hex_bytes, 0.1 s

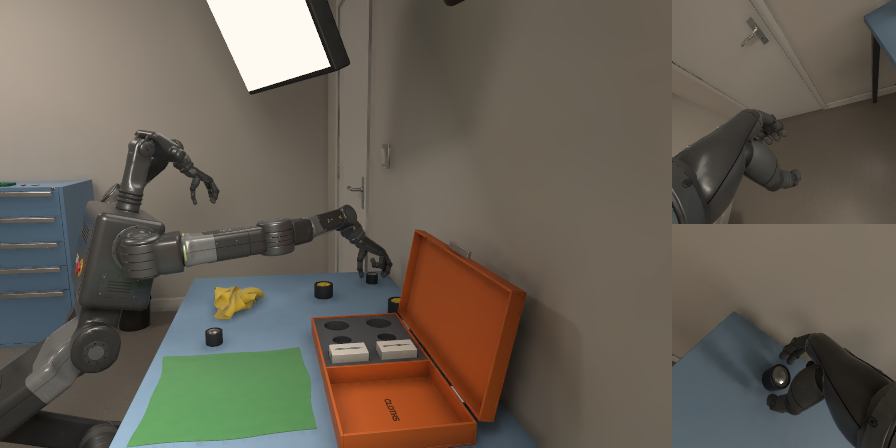R 125 454 1455, 0 100 0, 99 0 15, 58, tips 15 10 125, 24 84 125, 6 83 125, -10 40 66, -21 39 60. L -516 253 1757, 0 100 0, -83 0 -55, 57, tips 15 -11 124, 21 -83 126, 4 -83 125, -12 -84 122, -27 -85 109. Base. Camera 1267, 0 19 98, 100 0 0

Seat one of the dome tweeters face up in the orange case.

8008008008008008006718008158007FC7ED8008007EC80080080080080080080080080080080080080067A800800800800800800800800800800800800800800800800800800
